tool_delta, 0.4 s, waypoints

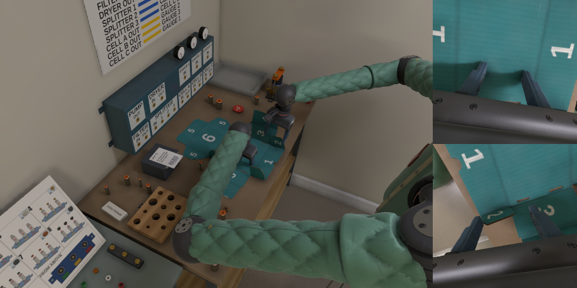R 270 963 1073, -8 100 -3, -81 -4 59, 79. L 136 1017 977, 18 95 25, 81 0 -59, 60. Camera 1034, 1 69 73, 100 -1 0

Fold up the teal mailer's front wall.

R504522496500500500499 L497503510500500499501
